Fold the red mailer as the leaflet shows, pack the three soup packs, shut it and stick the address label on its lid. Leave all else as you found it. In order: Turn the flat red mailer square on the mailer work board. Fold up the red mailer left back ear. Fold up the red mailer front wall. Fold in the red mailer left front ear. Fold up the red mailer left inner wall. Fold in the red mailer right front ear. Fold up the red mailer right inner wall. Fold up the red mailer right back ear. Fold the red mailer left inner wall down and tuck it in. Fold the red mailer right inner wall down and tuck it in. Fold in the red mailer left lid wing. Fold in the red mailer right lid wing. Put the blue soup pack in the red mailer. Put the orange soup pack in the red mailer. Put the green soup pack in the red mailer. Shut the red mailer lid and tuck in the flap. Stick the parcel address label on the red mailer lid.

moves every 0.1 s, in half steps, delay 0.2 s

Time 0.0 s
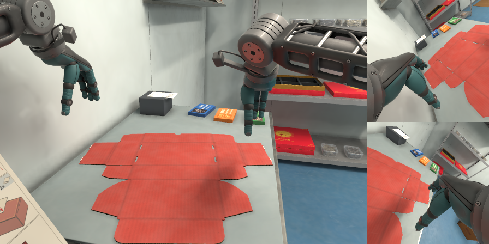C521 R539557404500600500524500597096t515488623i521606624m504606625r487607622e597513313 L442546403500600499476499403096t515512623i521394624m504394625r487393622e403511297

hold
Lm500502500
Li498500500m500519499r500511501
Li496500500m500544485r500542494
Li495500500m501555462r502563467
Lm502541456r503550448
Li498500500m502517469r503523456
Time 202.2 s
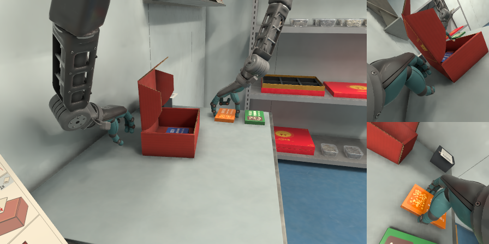C521 R543593521500600500404500528072t515502625i524589626m506588626r490540566e595463542 L457582440517590540465543417036t515478624i524428625m506428625r490460566e468475366

Rm500493499r500500497
Rt500515500i500491500m500491499r500500497
hold
Rt501515500r500500497
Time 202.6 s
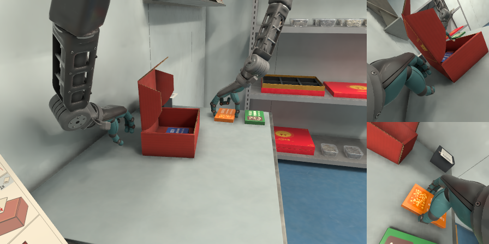C521 R543593521500600500404500528070t515504625i523589625m506590625r490540563e595463542 L457582440517590540465543417036t515478624i524428625m506428625r490460566e468475366

Rr500501497
hold
Rr500501497
R500494502
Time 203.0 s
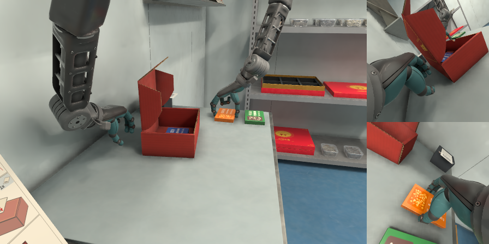C521 R543593521500600500404500528070t515504625i524589625m507589625r490541559e595463542 L457582440517590540465543417036t515478624i524428625m506428625r490460566e468475366

R503484503
R503462503r500501499
R500438500
R486418493500498500500
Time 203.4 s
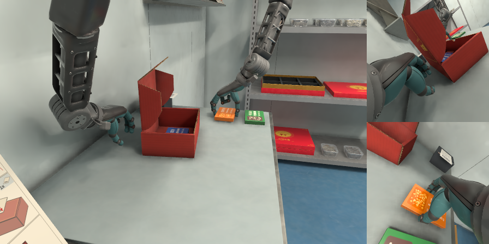C521 R543591521500600500404500528070t515504625i524589625m507589625r490542556e595462542 L457582440517590540465543417036t515478624i524428625m506428625r490460566e468475366

R469412483500496500500
R438426466500492502500e500480525
R416448448500488502500
R412468425500486500500
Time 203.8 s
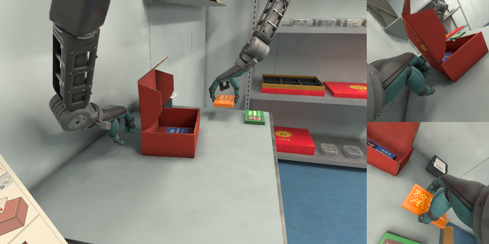C521 R540575519500600500404500527070t515504625i524589625m507589625r490543556e601452548 L457582440517590540465543417036t515478624i524428625m506428625r490460566e468475366

R425482403500488500500
R440492387498488500500e480560449
R449498383498490500500e477560440
R449500391500492500500e475558432
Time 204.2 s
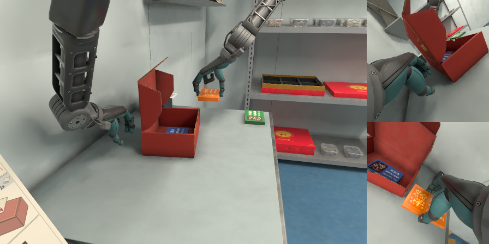C521 R522567504500600501402500518070t515504625i524589625m507589625r490543556e597458545 L457582440517590540465543417036t515478624i524428625m506428625r490460566e468475366

R445502398e470556427
R438506412500498500500e463552431
R436508421e457546434
R445506435
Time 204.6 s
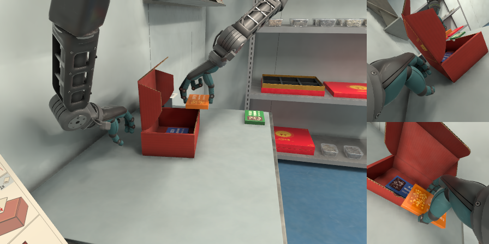C521 R510567480500600500401500513070t515504625i524589625m507589625r490543556e592471531 L457582440517590540465543417036t515478624i524428625m506428625r490460566e468475366

R458504453
R477504475
hold
hold
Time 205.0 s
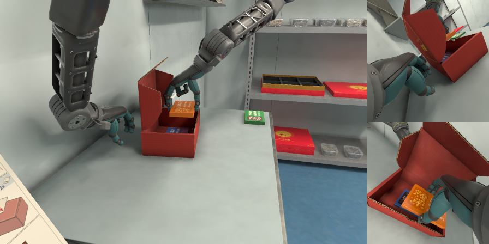C521 R499568466500600500401500512070t515504625i524589625m507589625r490543556e583479519 L457582440517590540465543417036t515478624i524428625m506428625r490460566e468475366

hold
hold
hold
hold
R500500502
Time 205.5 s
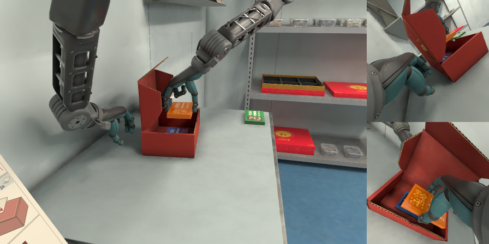C521 R498569465500600500401500512070t515504625i524589625m507589625r490543556e583480518 L457582440517590540465543417036t515478624i524428625m506428625r490460566e468475366

hold
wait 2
R490528494
R481558490500498500500
R477570489
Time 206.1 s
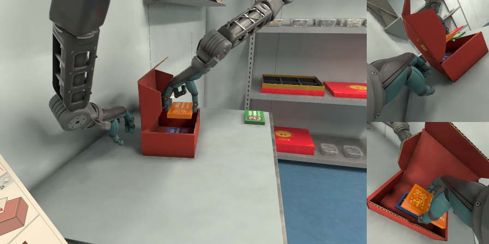C521 R498569465500600500401500512070t515504625i524589625m507589625r490543556e583480518 L457582440517590540465543417036t515478624i524428625m506428625r490460566e468475366

R482568494t502515500m499492500
R491556496
R496540499
R500520500
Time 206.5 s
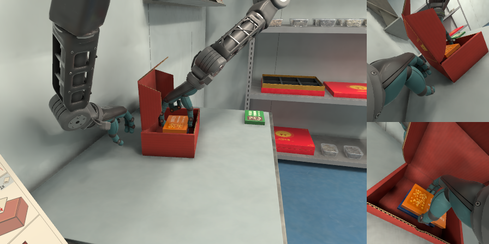C521 R494583464500600500401500511070t515504625i524589625m507589625r490543556e575484513 L457582440517590540465543417036t515478624i524428625m506428625r490460566e468475366

hold
hold
R502500500t500512500i499494500m500494499
Rt500504500i500498500m500498500
R500500500t500499500i500501500m500501500
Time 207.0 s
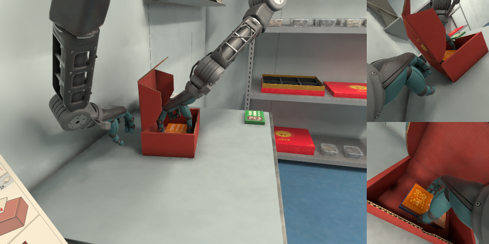C521 R493588463500600500401500511070t516504625i524589625m506588626r490543556e572485511 L457582440517590540465543417036t515478624i524428625m506428625r490460566e468475366

Rt500497500i500503500m500503500
Rt500495500i500505500m500505500
Rt499489500i500512500m500513500r500498504
Rt499492500i500510500m500510500r500497506
Ri500505500r500497507
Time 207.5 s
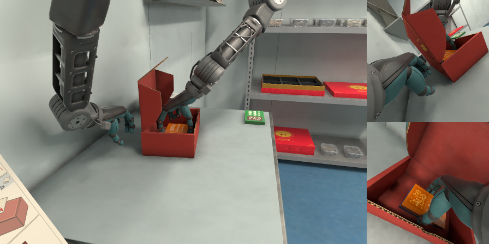C521 R493588463500600500401500511079t516499624i524593625m506593626r490543556e572485511 L457582440517590540465543417036t515478624i524428625m506428625r490460566e468475366

Rr500499506
R500498500r500501504
R500490500
R504462499e518494516
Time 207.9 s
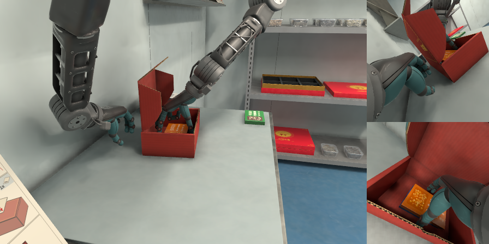C521 R493588463500600500401500511094t515492624i524601626m506601626r490539564e572485511 L457582440517590540465543417036t515478624i524428625m506428625r490460566e468475366

R509434502r500500501
R525422519
R543424541
R568444568
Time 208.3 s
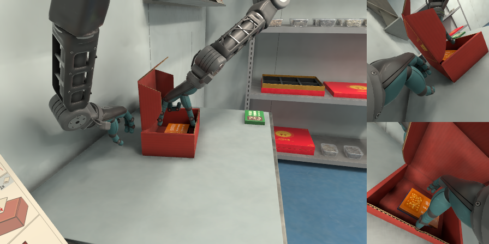C521 R494578464500600500401500511094t515492624i524601626m506601626r490540566e576484514 L457582440517590540465543417036t515478624i524428625m506428625r490460566e468475366

R585468587
R595486596e556432587
R598492598500502500500e547428583
R599496595502504500500e542424572
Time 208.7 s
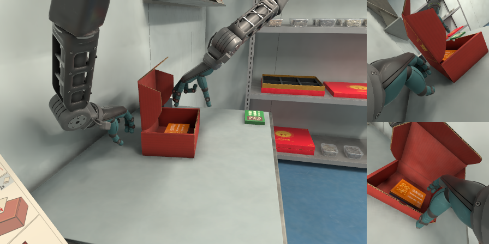C521 R510567479500600500401500511094t515492624i524601626m506601626r490540566e590473527 L457582440517590540465543417036t515478624i524428625m506428625r490460566e468475366

R600500591502504500500e533426562
R602502589500504500500e519430563
R605506584500504500500e491444580
R611516566500506500500e467466578
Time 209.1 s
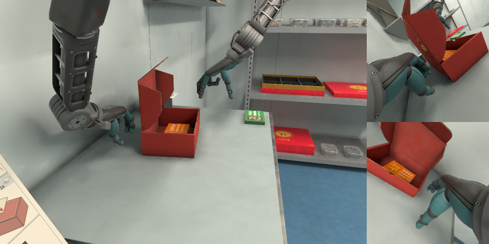C521 R532566499500600500401500514094t515492624i524601626m506601626r490540566e599457544 L457582440517590540465543417036t515478624i524428625m506428625r490460566e468475366

R613528551500506500500e474484547
R614534538500506500500e496492509
R612536529500506500500
R591530521
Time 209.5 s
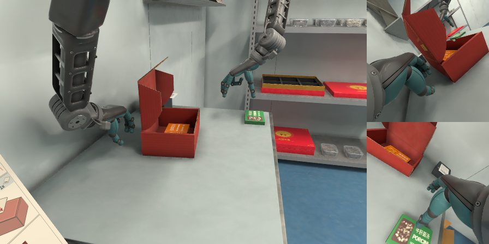C521 R556571512500600500401500517094t515492624i524601626m506601626r490540566e596449558 L457582440517590540465543417036t515478624i524428625m506428625r490460566e468475366

R567522515
R535512508
R511504502500502498500
hold
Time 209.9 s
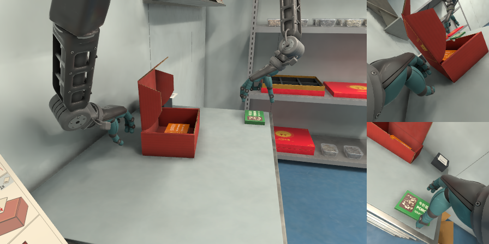C521 R574576516500600500402500519094t515492624i524601626m506601626r490540566e597449555 L457582440517590540465543417036t515478624i524428625m506428625r490460566e468475367

hold
R490500492502500501500
R480500486
R483500488
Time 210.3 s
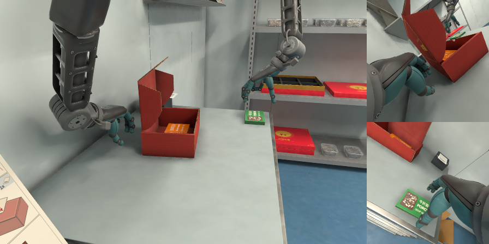C521 R574577516500600500402500520094t515492624i524601626m506601626r490540566e597449555 L457582440517590540465543417036t515478624i524428625m506428625r490460566e468475366

hold
hold
hold
R500530498
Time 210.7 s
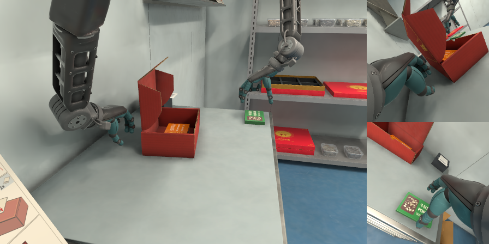C521 R571577515500600501402500520094t515492624i524601626m506601626r490540566e598450554 L457582440517590540465543417036t515478624i524428625m506428625r490460566e468475366

R501558498500498498500
R499564496
R500554500
R500542500
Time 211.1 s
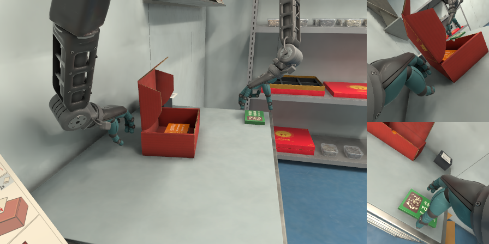C521 R571584514500600500402500519094t515492624i524601626m506601626r490540566e597455551 L457582440517590540465543417036t515478624i524428625m506428625r490460566e468475367

R500528500
R500514500
hold
hold
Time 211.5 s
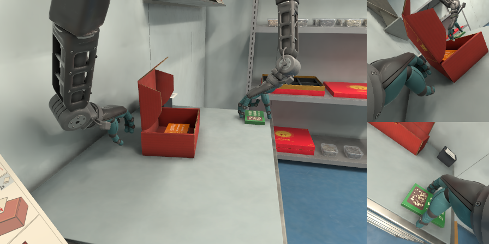C521 R571592514500600500402500519094t515492624i524601626m506601626r490540566e594462545 L457582440517590540465543417036t515478624i524428625m506428625r490460566e468475366

R500500500
Rt500506500i500495500m500495500
Rt500512500i500489500m500489500
Ri500490500m500489500
Rt500510500i500490500m500489500
Rt500501500i500501500m500499500
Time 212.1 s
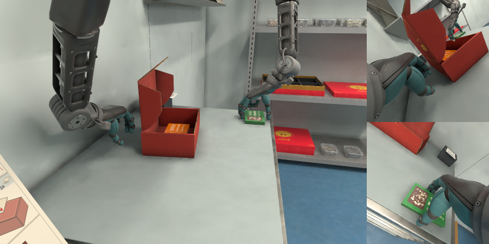C521 R571593514501600500402500519082t515498625i524595626m506596626r490540566e594462545 L457582440517590540465543417036t515478624i524428625m506428625r490460566e468475366

Rt500507501i500499500m500498500r500500498
Rt500514500i500497500m500497499r500500497
Rt500515500i500494500m500494499
Ri500493500m500492499r500500497
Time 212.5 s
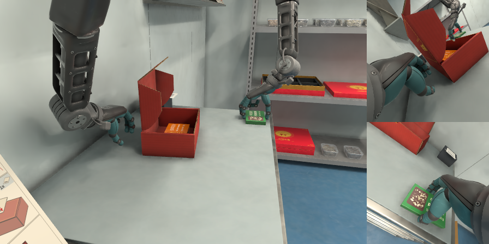C521 R571593514501600500402500519073t516503625i524591626m506591626r490540566e594462545 L457582440517590540465543417036t515478624i524428625m506428625r490460566e468475366

Ri499492500m500491499r500500497
Rt501513499
Rr500500497
hold
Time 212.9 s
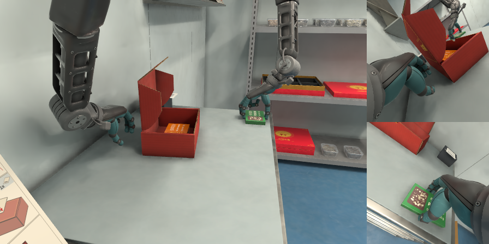C521 R571593514501600500402500519070t515505625i524590625m506590625r490540562e594462545 L457582440517590540465543417036t515478624i524428625m506428625r490460566e468475366

hold
R500498500t500515500m500493500r500501498
R500494500498500500500
R500484502
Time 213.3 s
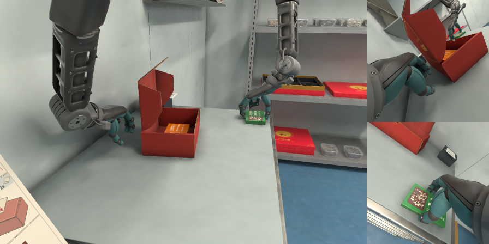C521 R571593514501600500402500519070t516505624i523590625m506590625r490540559e594462545 L457582440517590540465543417036t515478624i524428625m506428625r490460566e468475366

R500460502r500501498
R496436501
R481418498
R457414494500498502500e497448556
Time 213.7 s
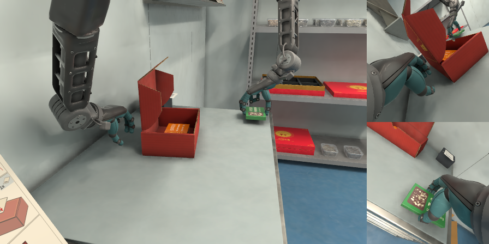C521 R571587514501600500402501519070t515505624i523590625m506590625r490542556e595459548 L457582440517590540465543417036t515478624i524428625m506428625r490460566e468475366

R423430488500496502500e480470552
R394454480500496500500e475494533
R378472470500496500500
R379480459500494500500
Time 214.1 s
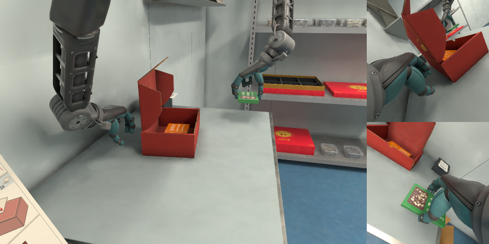C521 R559570513500600500402500517070t515505624i523590625m506590625r490542556e595449559 L457582440517590540465543417036t515478624i524428625m506428625r490460566e468475366

R388486438
R397494422500496502500
R404498410500496502500
R406498409500496500500
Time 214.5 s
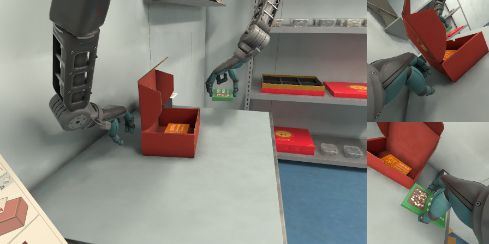C521 R534567502500600500401500514070t515505624i523590625m506590625r490542556e591454558 L457582441517590540465543417036t515478624i524428625m506428625r490460566e468475366

R411500410498496500500
R417504413
R425506417500498500500
R432506422
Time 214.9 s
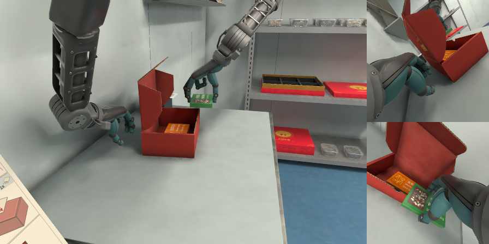C521 R514567483500600499401500512070t515505624i523590625m506590625r490542556e588469543 L457582440517590540465543417036t515478624i524428625m506428625r490460566e468475366

R443506434
R455506451
R475502473
R494500491
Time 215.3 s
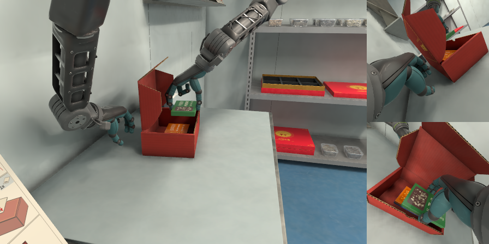C521 R500568467500600500401500511070t515505624i523590625m506590625r490542556e580480528 L457582440517590540465543417036t515478624i524428625m506428625r490460566e468475366

hold
hold
R489524497
R478548493e467520481
